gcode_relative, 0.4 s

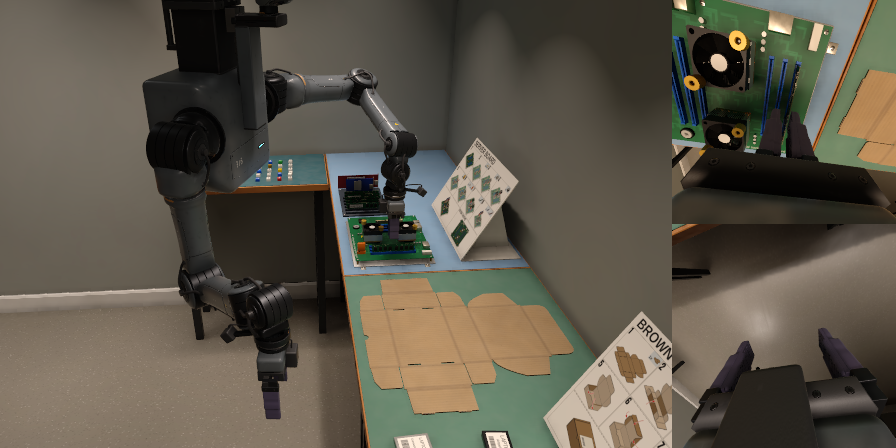R 314 -448 99, 0 0 -100, 24 -97 0, 94. L 401 314 87, 0 -1 -100, 34 -94 1, 13. Base. Camera 674 -1230 897, -25 86 -45, 96 28 -1

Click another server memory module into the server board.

T2 G91 G1 X-36.5 Y68.9 Z23.1
